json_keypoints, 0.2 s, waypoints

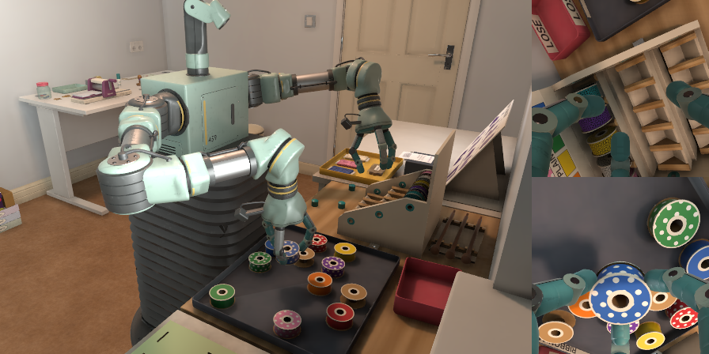R 465 -227 91, -1 16 -99, -29 94 15, 48, tips 0 -32 146, 28 16 146, -29 16 146. L 545 107 200, 38 -26 -88, -92 -13 -36, 52, tips 0 53 147, 21 -12 147, -21 -12 147. Base. Camera 862 -910 594, -51 77 -39, 83 55 1
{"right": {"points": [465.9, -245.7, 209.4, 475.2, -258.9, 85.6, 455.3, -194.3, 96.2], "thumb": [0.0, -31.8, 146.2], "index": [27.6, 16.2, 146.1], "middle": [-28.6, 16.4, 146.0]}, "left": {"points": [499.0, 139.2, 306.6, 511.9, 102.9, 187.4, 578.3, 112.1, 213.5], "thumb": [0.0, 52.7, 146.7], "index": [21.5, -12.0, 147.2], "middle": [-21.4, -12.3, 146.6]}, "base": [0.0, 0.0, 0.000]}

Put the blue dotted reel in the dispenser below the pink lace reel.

{"right": {"points": [469.5, -199.8, 230.3, 475.8, -179.9, 109.0, 460.2, -131.9, 128.1], "thumb": [0.0, -20.7, 142.7], "index": [14.0, 8.1, 141.1], "middle": [-15.7, 8.7, 141.3]}, "left": {"points": [453.2, 124.5, 295.8, 466.4, 64.2, 186.8, 532.8, 79.0, 210.4], "thumb": [0.0, 52.6, 146.7], "index": [21.7, -12.0, 147.3], "middle": [-20.7, -12.4, 146.8]}, "base": [0.0, 0.1, 0.000]}
